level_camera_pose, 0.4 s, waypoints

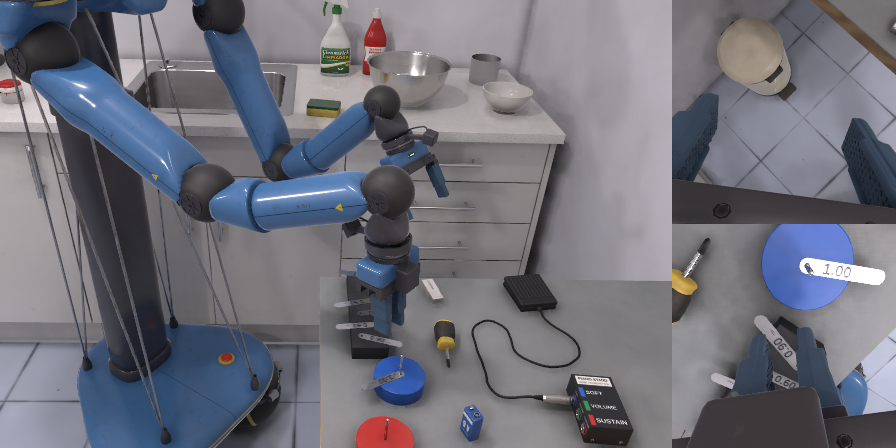R 105 608 706, 9 99 -5, -68 2 -73, 22. L 206 599 1071, 45 85 -27, -78 22 -59, 94. Camera 1545, 2 52 85, 100 -4 0
R526652426509599495432502427022 L552650518545585473422522441094

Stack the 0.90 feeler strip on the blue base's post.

R528655431509600498472500404022
